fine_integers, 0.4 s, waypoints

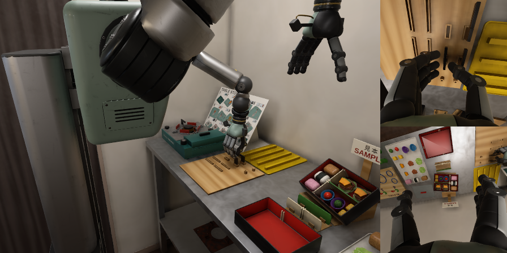R 550 -103 1334, 0 0 -100, 0 100 0, 126, tips 0 -75 145, 23 74 147, 0 74 147, -23 74 147. L 535 281 921, -9 0 -100, 99 14 -9, 16, tips 0 18 145, 23 -16 147, 0 -16 146, -23 -16 147. Base. Camera 8 -621 1432, 31 89 -34, 94 -34 -3
55024,-10272,133361,5,-31393,36,12610,0,-7532,14508,2303,7367,14672,0,7367,14672,-2303,7367,14672,53544,28095,92140,-20154,-23138,962,1611,0,1782,14485,2303,-1550,14653,0,-1599,14639,-2303,-1570,14686,0,0,0

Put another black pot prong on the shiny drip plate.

54990,-10222,133387,6,-31394,52,12610,0,-7528,14510,2303,7360,14675,0,7360,14675,-2303,7360,14675,53467,28221,90277,-20148,-23175,1104,1661,0,1771,14480,2303,-1561,14649,0,-1610,14634,-2303,-1594,14682,-5,7,3
